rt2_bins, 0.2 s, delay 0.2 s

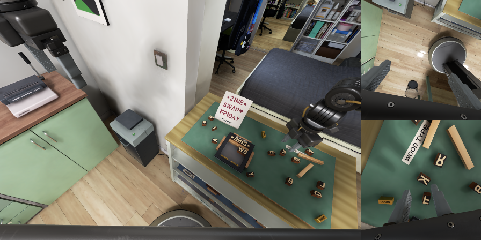R 448 -471 79, -1 1 -100, -99 -17 0, 38. L 410 270 450, 0 0 -100, -52 -86 0, 110. Camera 127 1 630, 64 1 -77, 1 -100 0

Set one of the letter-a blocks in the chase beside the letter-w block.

0 128 94 121 127 127 165 168 128 128 128 128 128 128 0
